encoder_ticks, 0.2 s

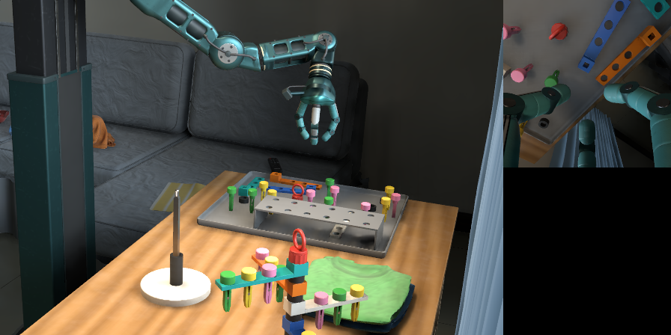R joints -29 47 54 -40 -111 -82, 563 188 170, 0 0 -100, -16 99 0, 41, tips 0 -29 153, 25 15 152, -25 14 152. Torso joints 698. Base. Camera 965 -1640 702, -28 90 -32, 95 31 5
1723,2581,2666,1590,786,1113,41,0,-29,153,25,15,152,-25,14,152,698,0,0,2048

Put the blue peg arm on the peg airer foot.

1723,2581,2667,1591,786,1112,42,0,-29,153,25,15,153,-25,15,152,695,0,0,2048
